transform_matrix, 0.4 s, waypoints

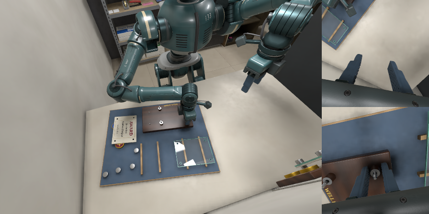R 410 -131 39, 0 0 -100, 99 -14 0, 25. L 487 58 303, 0 2 -100, -34 94 2, 53. Base. Camera 756 -308 685, -58 9 -81, 26 96 -8
right matrix: 0.137 0.991 0.003 0.410 0.991 -0.137 0.001 -0.131 0.001 0.003 -1.000 0.039; gripper: 0.025
left matrix: -0.941 -0.338 -0.004 0.487 -0.338 0.941 0.019 0.058 -0.002 0.019 -1.000 0.303; gripper: 0.053
base: 0.000 0.000 0.000

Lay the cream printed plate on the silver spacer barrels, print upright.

right matrix: 0.137 0.991 0.003 0.410 0.991 -0.137 0.000 -0.131 0.001 0.003 -1.000 0.046; gripper: 0.028
left matrix: -0.801 -0.598 -0.029 0.490 -0.598 0.801 0.026 0.038 0.008 0.038 -0.999 0.284; gripper: 0.000
